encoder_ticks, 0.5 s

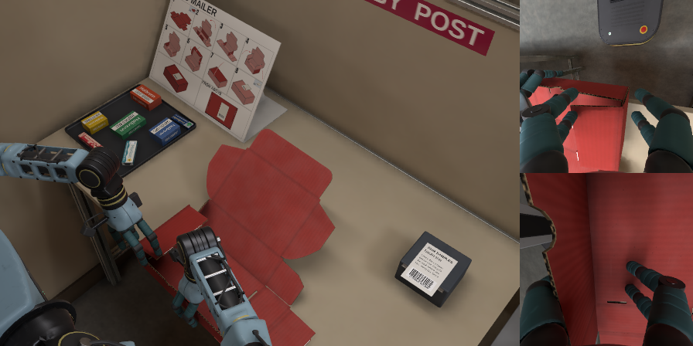R joints 51 35 -82 103 59 -84 70, 374 -99 819, -7 1 -100, 100 -5 -7, 59, tips 19 -41 131, 19 34 131, -19 35 130, -19 -36 131. L joints 33 44 -57 121 61 -81 -30, 358 76 892, -1 -34 -94, 4 94 -34, 76, tips 18 46 131, 19 -46 131, -19 -51 131, -19 45 131. Torso joints 755. Base. Camera 44 -576 1919, 48 44 -76, 67 -74 0
2624,2448,1113,3224,2724,1096,2850,59,19,-41,131,19,34,131,-19,35,130,-19,-36,131,2425,2546,1396,3421,2743,1126,1705,76,18,46,131,19,-46,131,-19,-51,131,-19,45,131,755,0,0,2048

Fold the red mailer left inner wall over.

2647,2473,1141,3289,2771,1042,2869,45,19,-33,130,19,27,130,-19,28,130,-19,-27,130,2425,2546,1396,3424,2743,1125,1706,76,18,46,131,19,-45,131,-19,-43,131,-19,46,131,754,0,0,2048
